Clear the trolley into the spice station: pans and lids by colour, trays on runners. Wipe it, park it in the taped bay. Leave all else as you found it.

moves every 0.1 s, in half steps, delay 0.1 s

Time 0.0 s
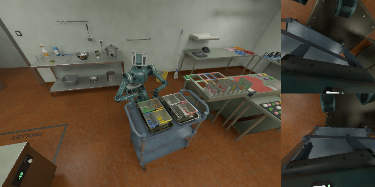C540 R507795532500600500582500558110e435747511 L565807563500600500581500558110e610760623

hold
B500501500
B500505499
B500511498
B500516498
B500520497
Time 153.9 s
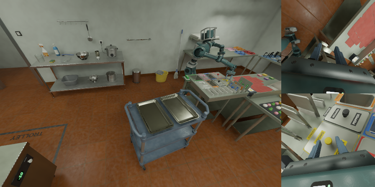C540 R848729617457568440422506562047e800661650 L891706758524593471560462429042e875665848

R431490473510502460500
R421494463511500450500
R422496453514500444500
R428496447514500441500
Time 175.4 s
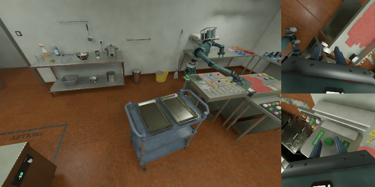C540 R868724566572559464484565575044e772677634 L891706758524593471560462429042e875664848

hold
hold
R500498500500500500460
R500500500500500500460
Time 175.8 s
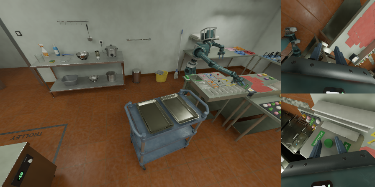C540 R868725566572559464484565575044e774677635 L891706758524593471560462429042e875664848

R500500500500500500460
hold
hold
hold
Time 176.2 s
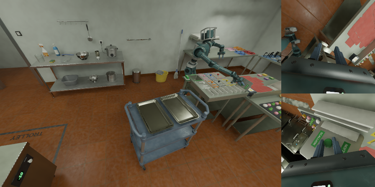C540 R868725566572559464484565575027e774677635 L891706758524593471560462429042e875664848

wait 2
R500472500
R498442501499498498500
R486430504494494499500
R472434511486486497500
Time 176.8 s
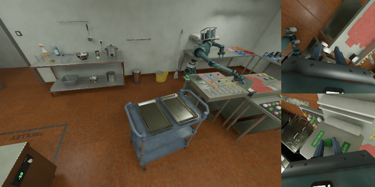C540 R868717566573558464484565574027e772674634 L891706758524593471560463429042e875664848

R442442521474472493500
R415452531463460491500
R402458537456454490500
R400460541453452490500
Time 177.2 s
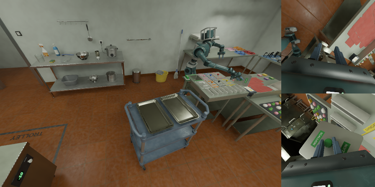C540 R854705571583548471472581552027e750671629 L891706758524593471560463429042e875664848

R402466540452452488500
R401470538454452487500
R401476538455452489500
R399482539453452490500
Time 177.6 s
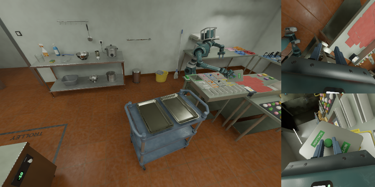C540 R829697581594533492467594503027e720676634 L891706758524593471560463429042e875664848

R400488541453452490500
R400494541455452489500
R397500540455452489500
R396504538454452487500
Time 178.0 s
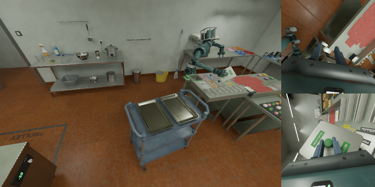C540 R807696591595528516480590460027e707671639 L891706758524593471560462429042e875664848

R395510539454452487500
R393518541455452489500
R395524539455454489500
R393528541453452490500
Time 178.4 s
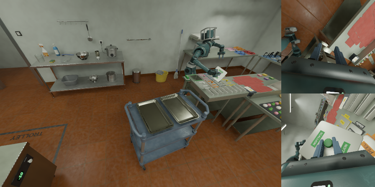C540 R784699600587531539507570429027e702663642 L891706758524593471560462429042e875664848

R392534539453452490500
R392540536455452489500
R391546537455452489500e488480510
R391552537453452490500
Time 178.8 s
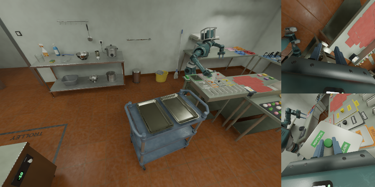C540 R760708609571542556540541418027e699657644 L891706758524593471560463429042e875664848

R392556536453454490500
R391560534454454492500
R396560531457454492500
R409558528461458492500
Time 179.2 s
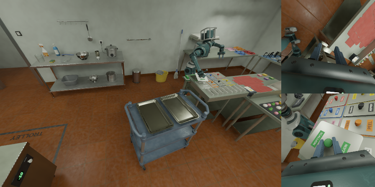C540 R737720616554559561570510429027e697650647 L891706758524593471560462429042e875664848

R441538519475474495500
R475514506489490498500
R494504502
hold
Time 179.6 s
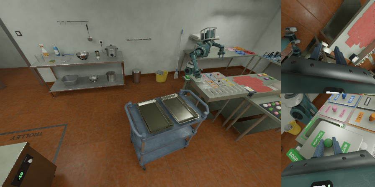C540 R729725619548564560578500438027e696648648 L891706758524593471560462429042e875664848

R500500500
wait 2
R520502549498500501500
R538506597
R541510612496500500500
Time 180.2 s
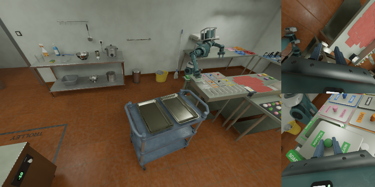C540 R730726623548565559578500438027e696645649 L891706758524593471560463429042e875664848

R539518601
R525534560
R509544521500500500500
R500538504
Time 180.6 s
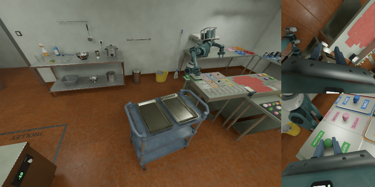C540 R738731643547566558578498438027e694636654 L891706758524593471560462429042e875664848

R500520500500500500520
R501508502
R500502500
hold
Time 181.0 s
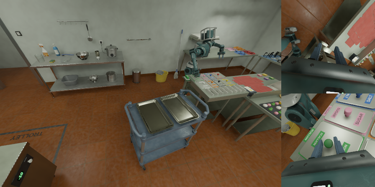C540 R738736644547566558578499438040e694640652 L891706758524593471560462429042e875664848

hold
hold
R490476488 L510488472478494495535
R485452476501500502490 L519476445453486490500
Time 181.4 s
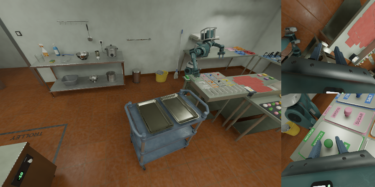C540 R738736643547566558578499438047e694640652 L891706757525592469560461430042e875664848

R504446488509502506500 L523470435445484488500
R535450506518504510500 L523468433444488486500
R563456524527504516500 L527466428443492485500
R582464538532504520500 L526464426444498484500
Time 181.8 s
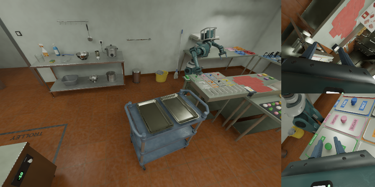C540 R742724642545563563577509436037e695635654 L897699743537570439560431459076e872662851

R589468545531504523500 L524460423445504481500
R589468542526502526500 L523458418445510478500
R585468540522500526500 L521456418449518476500
R579470537517498527500 L519460423456522476500
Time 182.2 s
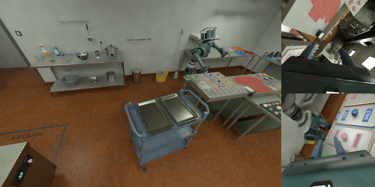C540 R764716652533555576570539441037e698642648 L903689723540528413545411492077e876670846

R547482522511500517500 L511476455474514486500
L502492484
R500500500
R500500500 L500500500499500498500
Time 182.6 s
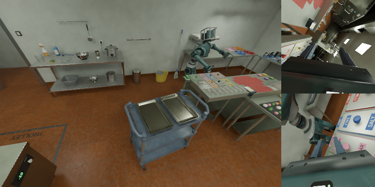C540 R770714655529554579567547443037e699646646 L904686717536515408539408500077e878675842

R502500499500500500500
hold
R504498502499500503500 L493496500498504501500
R532490517501498513500 L460484490491520501500
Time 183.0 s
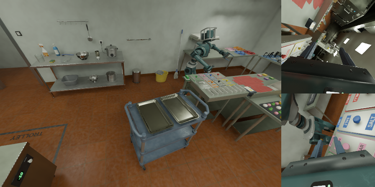C540 R770714655529554579567547443037e699647646 L904686717535514408538408500077e878676842

R563480531504494524500 L427472478486538500500
R574476533501496528500 L413468480483548499500
R572478530497498528500e548648479 L413466490481548500500
R572478530492500529500 L413464499481546503500
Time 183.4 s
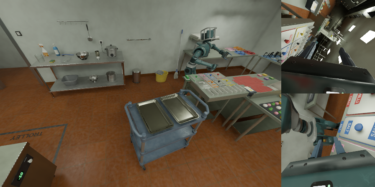C540 R786710662515558580558560445037e706674641 L886679713503502400538408499077e878675843

R581476533487500532500 L423456502476538511500
R593474537482502535500 L437444502472526523500
R599472539475506535500 L476436489472516537500
R597472540470510531500e649502480 L520432473475510547500
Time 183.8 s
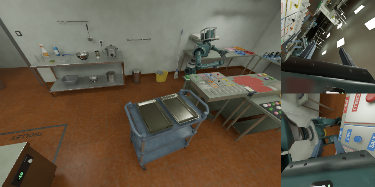C540 R805704670500571571540565435037e735690635 L873667713483481403554416507077e877683841

R595474536467512526500e633462481 L549448454485510529500
R589476531466514522500e613430484 L562474441492510498500e544498429
R589476528463520517500e607418493 L569492434498512475500e546484420
R595476529458524513500e610414508 L573510432507512455500e547468417
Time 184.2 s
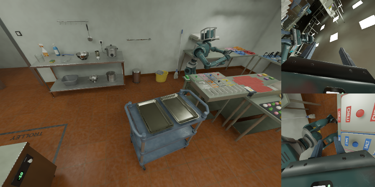C540 R824699676492584553524553419037e757682632 L884659702478472407561421510077e883686830

R602474532455528508500e611406521 L572522435515510443500e542452418
R604472533452534503500e607406536 L566530441523510440500
R603472531452536495500e600416552 L560532449530512443500
R605470530452538488500e593428564 L556532454534516445500
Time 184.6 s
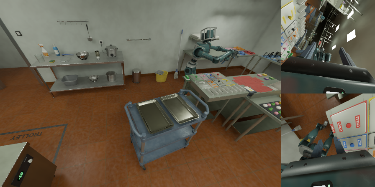C540 R846693683496598521501521402037e782662637 L899664688462497408523403494077e892676811

R607470529454540480500e587442572 L554532458539516449500
R603470527457540473500e575448575 L550530463540516455500
R598472527462538470500 L538526473533514467500
R594472525466536465500 L520512487519506481500
